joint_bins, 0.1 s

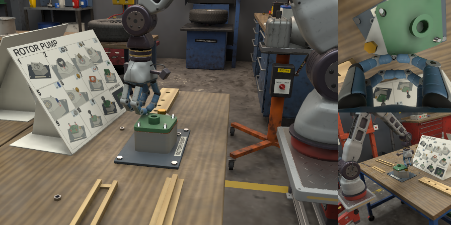R joints 2 25 116 0 39 -70, 787 -18 76, 1 0 -100, 37 93 0, 8, tips 17 -13 130, 18 12 129, -18 6 126, -18 -6 126. Torso joints 344. Base. Camera 554 849 405, 16 -92 -34, -98 -18 1

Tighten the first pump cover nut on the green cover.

129 127 130 128 127 171 0 128 127 129 128 129 129 128 129 129 128 127 129 128 128 128 128
